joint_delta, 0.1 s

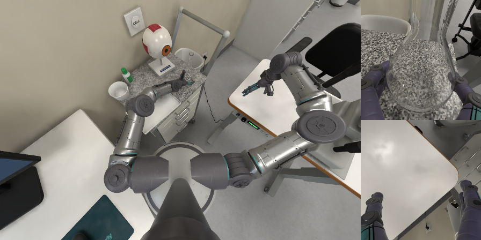R joints 150 53 29 80 -58 -89 -82, 339 -359 159, 0 0 -100, 0 100 0, 83, tips 0 -50 96, 8 49 97, -8 49 97. L joints 99 -6 41 53 -9 2 52, 533 -73 39, 67 -57 -48, -65 -76 0, 63, tips 0 37 96, 8 -37 97, -8 -37 97. Torso joints 178. Camera 36 -3 631, 36 -1 -93, -4 -100 0

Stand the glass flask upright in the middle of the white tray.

R500500500500500500500500 L541522495573507524504485t500479498i500518499m500517499
